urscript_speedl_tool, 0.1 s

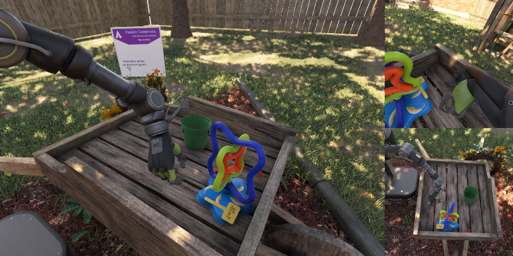R -42 408 379, 46 88 6, -14 14 -98, 18, tips 19 27 97, 20 73 98, 6 50 71, -12 46 63, -26 44 58. Camera 939, -2 56 83, 100 3 0

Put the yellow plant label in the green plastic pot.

speedl(in_tool([-0.052, 0.018, 0.110, 0.00, 0.00, 0.00]), a=5)
rq_move(198)
set_thumb([0.000, 0.000, 0.000])
set_index([0.000, 0.000, 0.000])
set_middle([0.000, 0.000, 0.000])
set_ring([0.000, 0.000, 0.000])
set_little([0.000, 0.000, 0.000])
